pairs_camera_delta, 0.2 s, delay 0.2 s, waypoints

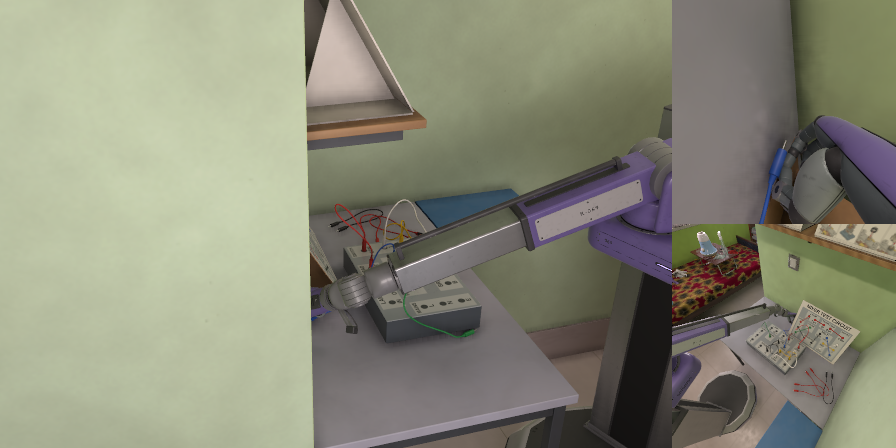R -78 234 1957, -7 24 97, -98 14 -11, 0, tips 17 42 103, 20 51 101, 7 34 79, -8 29 71, -17 31 63. Base. Camera 1928, 0 -88 -47

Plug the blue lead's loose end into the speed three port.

position x=+24 y=+19 z=-31 rotation rx=+0.0 ry=-0.4 rz=-0.6 grip=+1 thumb thumb_x=+2 thumb_y=+9 thumb_z=-5 index index_x=+1 index_y=-7 index_z=-5 middle middle_x=+0 middle_y=-2 middle_z=-7 ring ring_x=+0 ring_y=-1 ring_z=-6 little little_x=+1 little_y=+0 little_z=-5 | base forward=+0 left=+1 turn_left=+0.0
